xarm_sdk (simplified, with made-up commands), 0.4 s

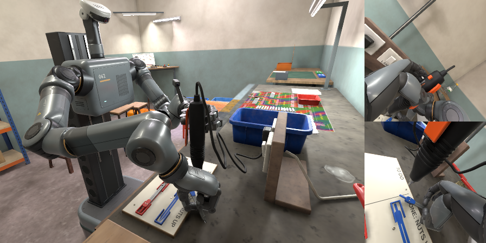R 694 -346 8, -1 -1 -100, 84 54 -2, 0, tips 17 34 108, 24 53 109, 6 45 63, -13 39 58. L 657 -275 203, 14 -99 3, -99 -14 -2, 40, tips 17 -21 124, 26 -77 125, 6 -77 125, -14 -43 57. Base. Camera 816 -664 370, -42 83 -37, 90 43 -5
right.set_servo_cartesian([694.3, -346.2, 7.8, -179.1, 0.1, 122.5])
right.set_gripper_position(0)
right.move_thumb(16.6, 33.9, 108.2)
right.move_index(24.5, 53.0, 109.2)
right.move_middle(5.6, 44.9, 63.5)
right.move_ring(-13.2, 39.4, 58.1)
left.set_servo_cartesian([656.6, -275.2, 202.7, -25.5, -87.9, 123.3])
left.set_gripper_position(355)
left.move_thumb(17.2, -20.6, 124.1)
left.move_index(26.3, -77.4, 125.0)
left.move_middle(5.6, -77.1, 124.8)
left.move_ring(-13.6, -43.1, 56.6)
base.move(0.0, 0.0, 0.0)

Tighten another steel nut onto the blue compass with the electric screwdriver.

right.set_servo_cartesian([693.8, -346.1, 8.3, -179.1, 0.2, 122.5])
right.set_gripper_position(1)
right.move_thumb(17.9, 41.8, 104.4)
right.move_index(23.5, 45.6, 104.5)
right.move_middle(5.6, 44.9, 63.4)
right.move_ring(-13.4, 39.9, 58.0)
left.set_servo_cartesian([656.0, -275.1, 204.1, -27.4, -87.7, 125.2])
left.set_gripper_position(224)
left.move_thumb(20.3, -42.6, 119.1)
left.move_index(25.4, -66.0, 123.3)
left.move_middle(5.6, -66.7, 121.9)
left.move_ring(-13.5, -43.2, 56.7)
